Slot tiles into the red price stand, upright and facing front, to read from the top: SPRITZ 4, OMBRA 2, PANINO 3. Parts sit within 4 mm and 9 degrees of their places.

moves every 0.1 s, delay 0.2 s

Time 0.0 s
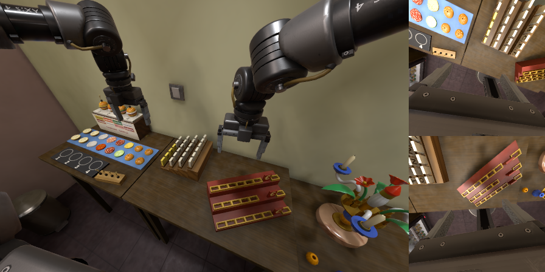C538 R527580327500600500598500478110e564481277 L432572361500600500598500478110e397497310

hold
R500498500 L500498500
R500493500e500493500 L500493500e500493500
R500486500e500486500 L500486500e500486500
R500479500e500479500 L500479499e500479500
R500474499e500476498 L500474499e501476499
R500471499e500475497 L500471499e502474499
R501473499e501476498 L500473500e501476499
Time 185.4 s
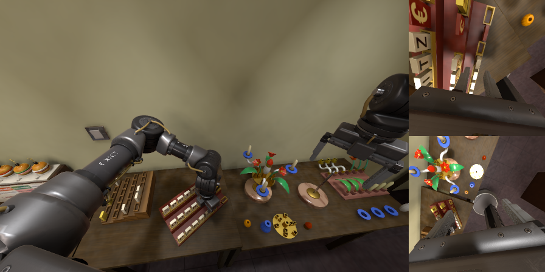C538 R593580310500600500565500424110e626496259 L502665323501600500564500424032e450569341

L438495501499481500500
L438497500500480501500
L439497500500479501500
L440497500500479500500e437495485
L440497500500479500500e435493481
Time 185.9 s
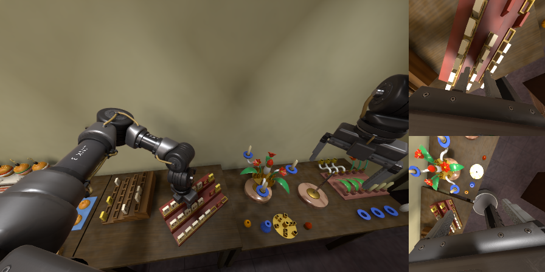C538 R593581310500600500565500424110e627496259 L476659323501600500581499441032e424564341

L439497500499479500500
L440497500500479500500
L439497501500479501500
L439498500500479501500
L439498500500479501500
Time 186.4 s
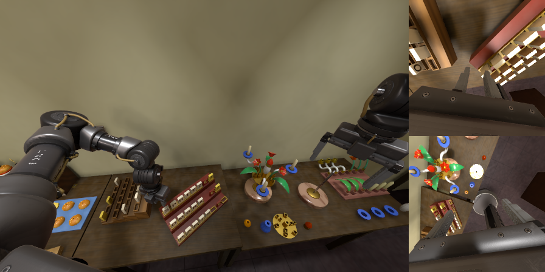C538 R593580310500600500565500424110e626496258 L447657323501600500596499473032e393561331

L439500500500479500500e447493452
L441503501500482500500e454496452
L444506501500486500500e463498455
L454508500500491500500
L469507501500495500500
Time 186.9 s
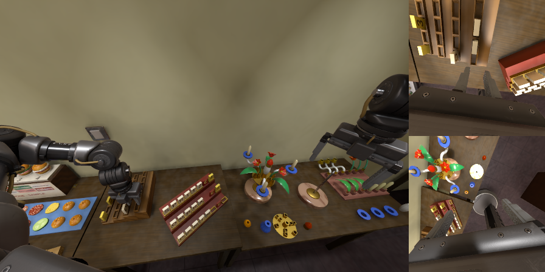C538 R593581310500600500565500424110e626496259 L418657324501600500600499507032e366560310

L483505500
L493502500
hold
hold
hold
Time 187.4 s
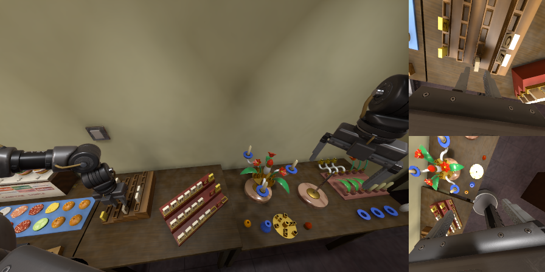C538 R593581310500600500565500424110e627496259 L404660323501600500599499515032e358560298

L500511500
L500522501500500501500
L500530501
L501528501
L501522500
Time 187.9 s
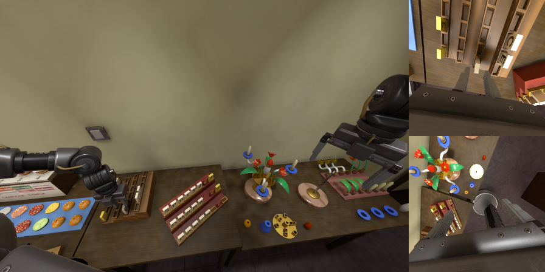C538 R593581310500600500565500424110e627496259 L404664324500600500599500515032e358562300

L501514499
L500507499
hold
hold
hold
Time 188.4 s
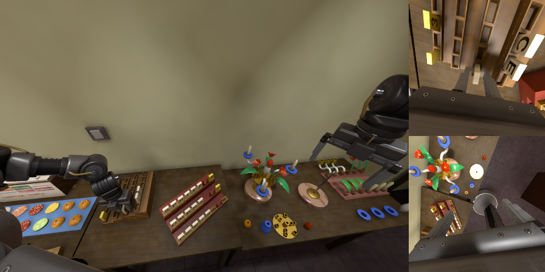C538 R593581310500600500565500424110e627496259 L404673324499600500599501515032e361566302

hold
hold
L500499500500500500469
hold
hold
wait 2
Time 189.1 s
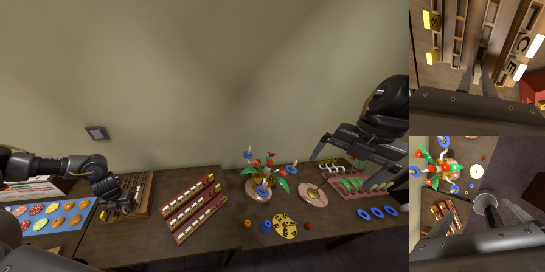C538 R593581310500600500565500424110e627496259 L404673324500600500599500515016e361566302

hold
L500496500
L500488500
L500473500
L500457500
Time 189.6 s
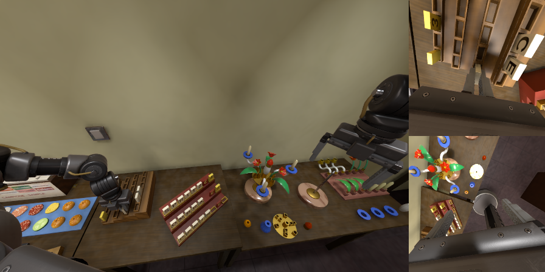C538 R593581310500600500565500424110e627496259 L404672324500600500599500515010e361566302

L504450500
L511454500e498482500
L525467501500503500500e511486517
L543481502500507500500e526490536
L556493503500512500500e540495550
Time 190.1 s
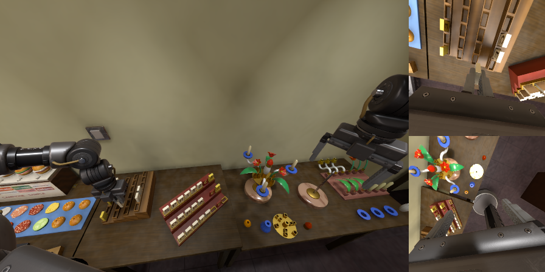C538 R593581310500600500565500424110e627496259 L407653324500600500599500515010e358559299

L562500504500516500500
L564502503499519500500
L564503502500520500500
L562503502500520500500
L562503503500520499500e562501537
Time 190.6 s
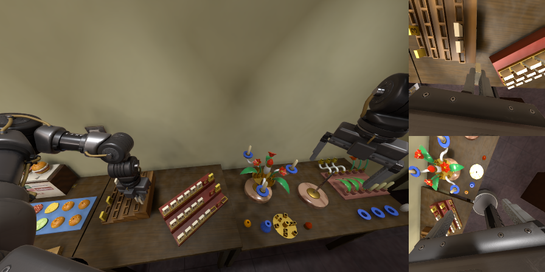C538 R593580310500600500565500424110e626496258 L434650325499600500600501491010e376556320

L562504503500520499500
L562504503500520499500
L563504502500520500500
L563503503500520500500
L562504502500520500500
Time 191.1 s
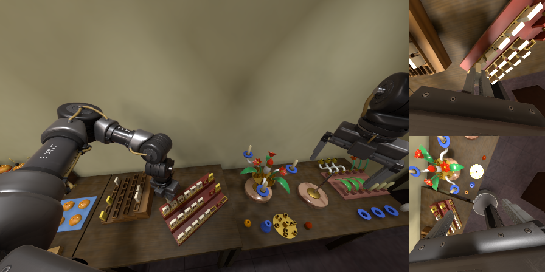C538 R593580310500600500565500424110e626496258 L463651327500600500591500459010e407558337

L561505502500520499500e562504506
L560510503500519499500e561506502
L559516503500517499500e557509499
L553526502500514499500
L545531502501509499500
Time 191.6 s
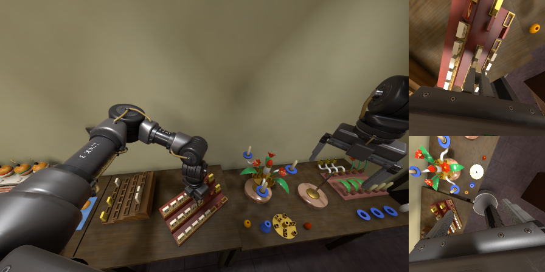C538 R593581310500600500565500424110e626496259 L493656328500600500573500432010e437561343

L533530502501505500500
L520524501
L510514501
L504506501
hold
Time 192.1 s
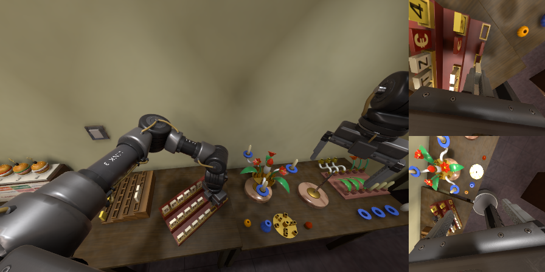C538 R593579310500600500565500424110e626495258 L511667329500600500564500423010e457569340

hold
hold
L500510499
L499520499
L499526499
L499525500
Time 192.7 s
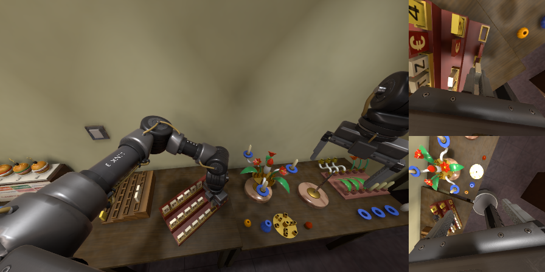C538 R593579310500600500565500424110e626495258 L511669329500600500565500424010e459571339

L500522500
L500517499
L500512500
L500508500
L500505500
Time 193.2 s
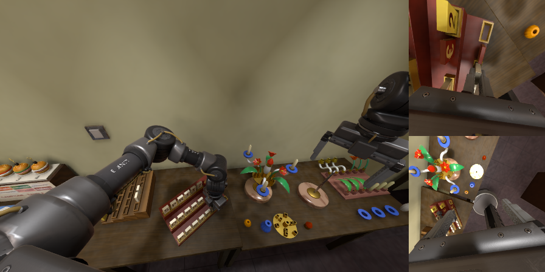C538 R593579310500600500565500424110e626495258 L511680329500600500565500424010e460579337

hold
hold
L500500500500500500521
hold
hold
hold
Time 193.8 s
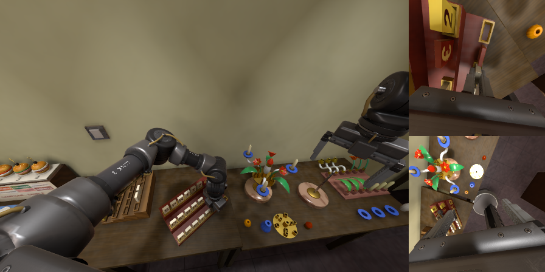C538 R593579310500600500565500424110e626495258 L511682329500600500565500424010e460581337

L499498500
L499492500
L500482500
L500466500e496474507
L500453499e496466508
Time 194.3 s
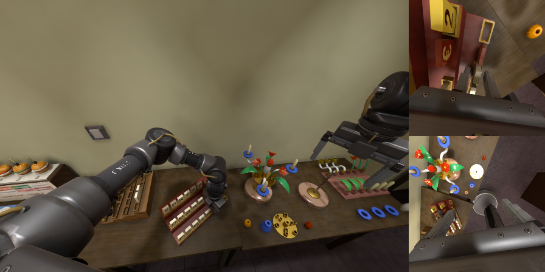C538 R593579310500600500565500424110e626495258 L511681329500600500565500424031e460580337

L497447500e493462508
L493451500e488464507
L477464502499498500500e476472507
L461477503499497500500
L447490504499493500500
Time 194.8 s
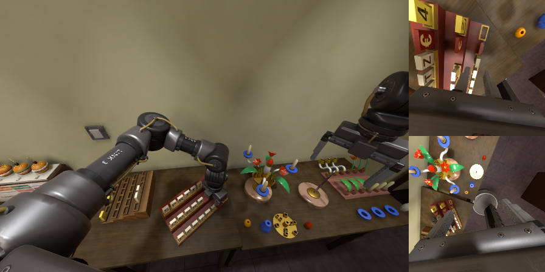C538 R593579310500600500565500424110e626495258 L510661329500600501565500424031e457566340

L441499504500490500500
L439502504500487500500
L438503504500486500500e440500496
L439502504500485500500e439499492
L440502504500485500500e438499488
